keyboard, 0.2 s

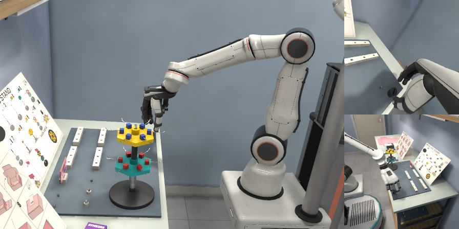R -24 646 1375, 0 100 2, -46 -2 89, 51, tips 21 30 177, 34 102 178, 9 103 178, -14 57 94, -30 55 84. Base. Camera 721, 4 40 92, 100 -9 0

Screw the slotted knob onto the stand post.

> a1 f1 s2 q3 x1
